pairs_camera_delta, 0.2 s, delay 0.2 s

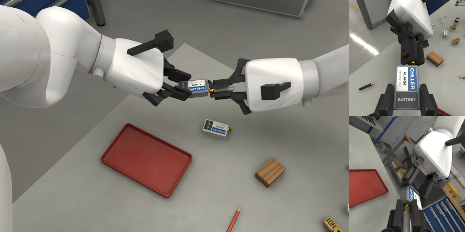R 97 -55 670, -98 10 15, -13 -97 -21, 11. L 7 -65 672, 87 27 42, 0 84 -54, 34. Camera 1559, -1 -54 -84

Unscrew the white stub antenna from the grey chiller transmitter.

R: position x=+0 y=+0 z=+0 grip=-11 | L: position x=+0 y=+0 z=+0 grip=-34
